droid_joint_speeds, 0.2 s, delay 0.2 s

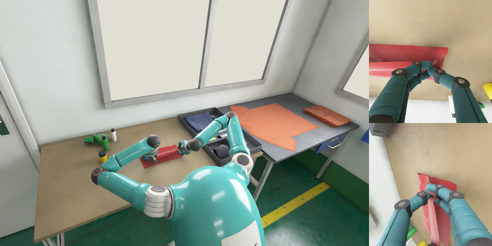R joints 132 60 -89 140 54 -91 -68, 492 -86 851, 71 1 -71, -71 0 -71, 0, tips 0 -3 145, 12 0 146, -12 4 147. L joints 98 60 -43 129 -110 108 172, 493 134 847, 41 0 -91, 0 100 -1, 0, tips 0 3 141, 12 -5 144, -12 -7 145. Torso joints 300. Base. Camera -365 427 1727, 71 -44 -55, -48 -87 8

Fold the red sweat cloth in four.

[-0.09, -0.05, -0.08, 0.05, -0.14, -0.04, 0.10, 1.00, 0.000, 0.000, 0.000, 0.000, 0.000, 0.000, 0.000, 0.000, 0.000, -0.13, -0.03, 0.00, 0.03, -0.06, -0.01, 0.01, 1.00, 0.000, 0.000, 0.000, 0.000, 0.000, 0.000, 0.000, 0.007, -0.003, 0.008, 0.000, 0.000, 0.00]
